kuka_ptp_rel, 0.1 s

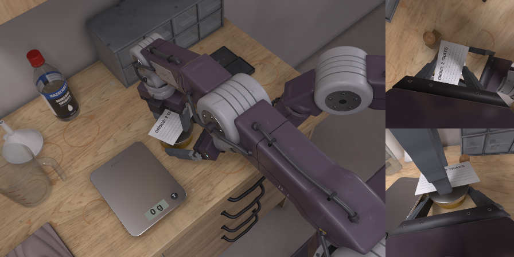R joints -39 84 76 21 -39 -9, 582 154 930, 78 33 -53, 39 -92 0, 104. L joints -1 78 35 4 65 -68, 600 161 994, 3 -7 -100, -92 -38 0, 76. Torso joints 830. Camera 114 416 1794, 45 -29 -84, -63 -77 -7

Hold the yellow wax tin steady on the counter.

R: PTP_REL {A1 -0.01, A2 -0.09, A3 -0.15, A4 0.18, A5 0.30, A6 -0.23}
R: GRIP(101.0)
L: PTP_REL {A1 0.05, A2 1.02, A3 -1.00, A4 0.00, A5 -0.01, A6 -0.05}
L: GRIP(74.9)
